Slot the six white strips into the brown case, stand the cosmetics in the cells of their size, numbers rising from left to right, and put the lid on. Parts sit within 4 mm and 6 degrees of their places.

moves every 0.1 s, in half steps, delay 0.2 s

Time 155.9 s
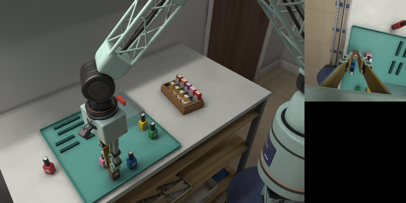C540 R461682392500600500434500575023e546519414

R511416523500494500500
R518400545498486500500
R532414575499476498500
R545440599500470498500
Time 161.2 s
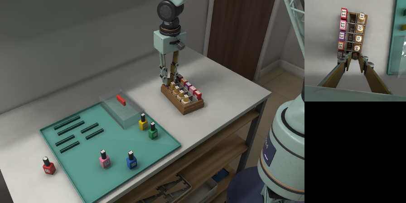C540 R515682514500600500412500452031e576502481

R490456473500522500500
R480474452500538500505
R475488432500552500500
R471498421498560500500
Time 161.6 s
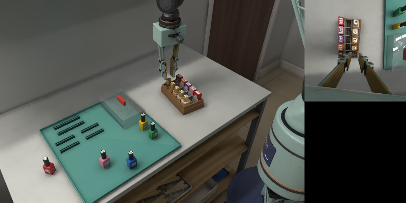C540 R514672510499600500407500462031e582498476

R471500421498562500500
R471500421498564500500
R470500419498564501500
R470500419498564501500
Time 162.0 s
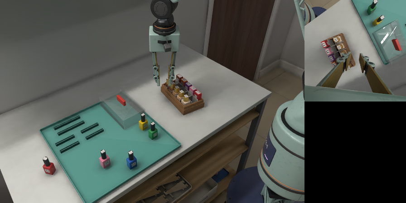C540 R508671493500600501400500507036e580497467

R470498417496564501500
R470500419496564501500
R469502421496562501500
R472502419498562501500
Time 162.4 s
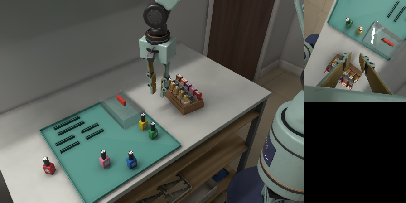C540 R501671475501600502416500554036e576497458

R472500419498564501500
R472500419495564503500
R470502419495564503500
R470502419496564501500
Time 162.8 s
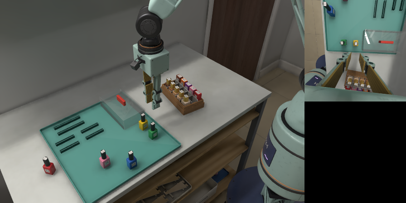C540 R495671457501600502451499587036e573498449

R470502419496562501500
R470500419498562501500
R472500419498564501500
R470502419496564501500
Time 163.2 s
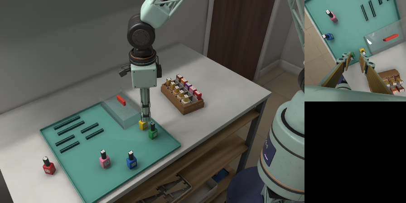C540 R488671439500600501498499600036e569500440

R470504419496564501500
R468504417497564503500
R470506417497566503500
R470510417496566501500
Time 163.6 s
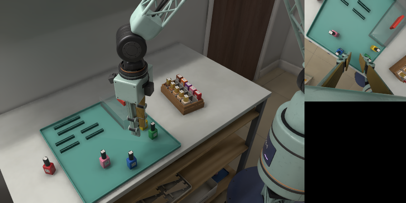C540 R482672421501600502546498589036e564503431

R475514432496554501500
R484514455498534501500
R492510480498516501500
hold
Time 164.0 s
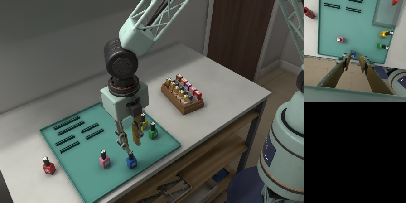C540 R476674405501600502580498561036e559507422

R500500500
R500500500498500501500
hold
R500518502
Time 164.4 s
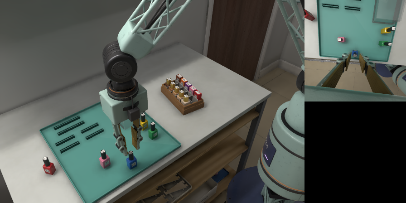C540 R476675403500600501582499557036e558508421

R498542501
R498544500
R500524500500500500475
R502504500
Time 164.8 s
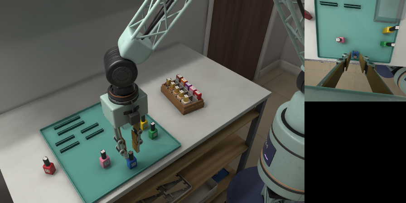C540 R476681404501600500582499557036e556510421

hold
hold
hold
R500484500
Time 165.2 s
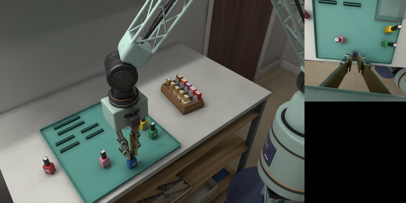C540 R476682404500600500582500557017e554511420

R502460500501500496500
R511432515501492494490
R525412535503482495500
R546414558501470494500
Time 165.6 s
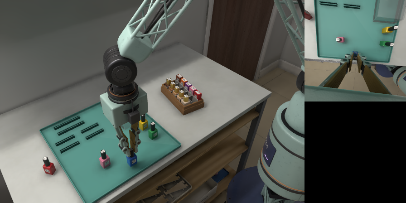C540 R476676404502600501582498558017e556510421

R562434578501460494500
R569458592502454492500
R576474598502450490500
R577488600503448488500
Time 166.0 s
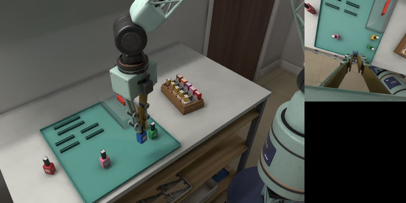C540 R487660418503600501564497576017e571500428

R579494603503448488500
R577498602502448490500
R579500601502448490500
R579502601503448488500
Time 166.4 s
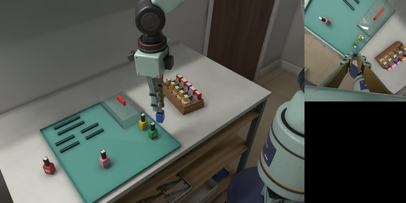C540 R504657440507600502530496595017e583493438

R579502601503448488500
R577504600503448488500
R577506600502448490500
R569510590500452490500
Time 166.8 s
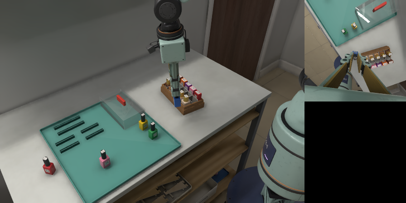C540 R520657462511599504490497599017e592489447

R560512576500460492500
R542514557501472494500
R527516535503482497500
R512512517505490497500
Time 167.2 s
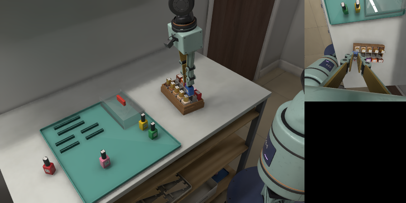C540 R533659478513599505461501592017e599488454

R505506505
hold
hold
R500520500
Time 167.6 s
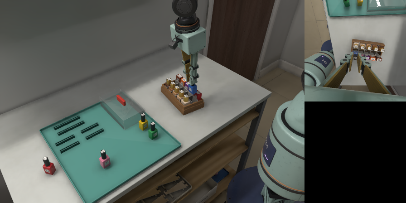C540 R537661483514599508453500588017e599488455

R500538500500502500500
R500540500
R502526499
R504518499500500502500
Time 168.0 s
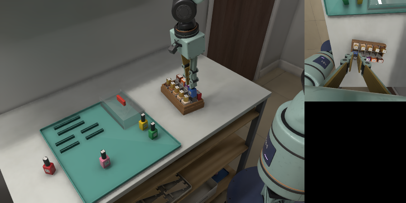C540 R537666483515599508453500588017e595489456

R502512500
R496506499
R492504500
R495506503500500502500
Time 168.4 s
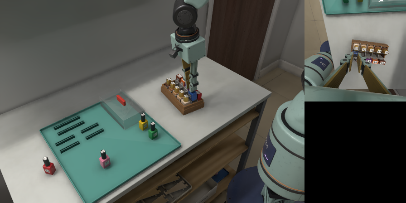C540 R537670483514599508453500589017e591491457

R503510505497500505500
R513520507492500515500
R519528508489500520500
R517534506492500519500
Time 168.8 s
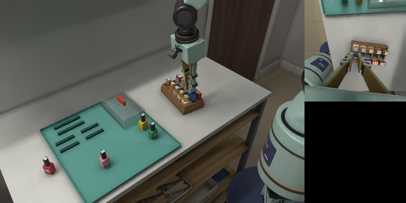C540 R537673484511599506453500589017e590491458

R509538504495500511500
R504534501
R500524500500500500500
R499512498500500500500
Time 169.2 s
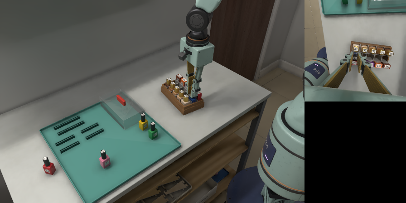C540 R540681485500600500454500589017e592491464

hold
hold
R500502500500500500510
R500502500500500500508
hold
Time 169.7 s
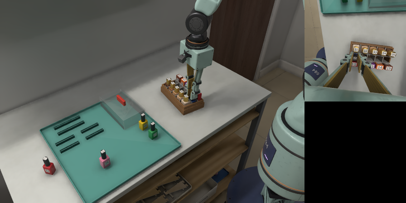C540 R540683485500600500453500589017e589493465

hold
R502496500
R500470500
R497446497500502500500
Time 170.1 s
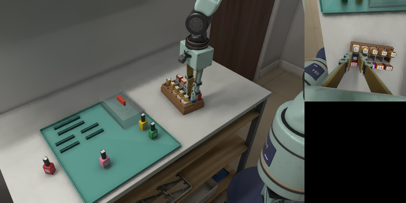C540 R540683485500600500453500589025e589493465

R482446488500512500500
R460464478498526500511
R436484465498544500500
R419496452500556500500
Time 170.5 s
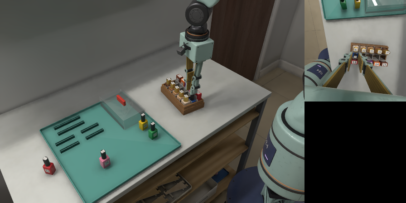C540 R537673483499600500459499591025e597489461

R408502446500560500500
R408502446498562501500
R408500446497564503500
R406502445497564503500
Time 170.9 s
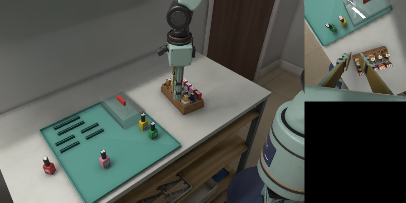C540 R519672473501600502501498600036e588492456

R403504442497564503500
R404506445497562503500
R412508447497560503500
R431512459497548505500
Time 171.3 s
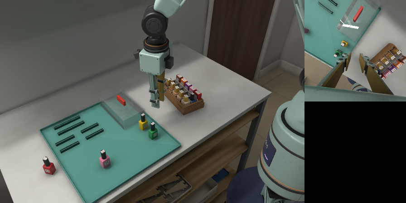C540 R499672461502600501548498588036e575497451

R455516473497530505500
R476512488497516505500
R491506496
hold
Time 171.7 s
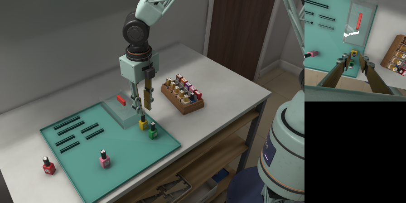C540 R486674453502600501572498569036e565503446

hold
R500506500
R500526500
R500546500
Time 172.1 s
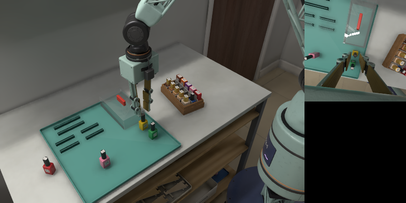C540 R485675452500600500574500568036e564503447

R500538500
R500516500500500500475
hold
hold
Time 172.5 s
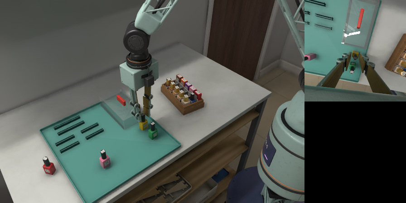C540 R485682452500600500574500568036e560506447

R500500500
hold
hold
R500496500
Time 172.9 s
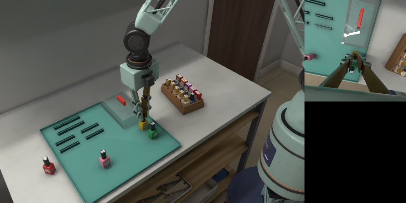C540 R485682452500600500574500568017e559506447

R500476500501500496500
R503448503500496492490
R519418517496484489500
R537404533494470488500
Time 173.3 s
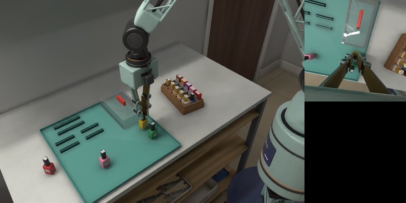C540 R485680452501600500574499568017e560506447

R558418552494454490500
R573446566493442488500
R580470572493438488500
R580484572492438490500
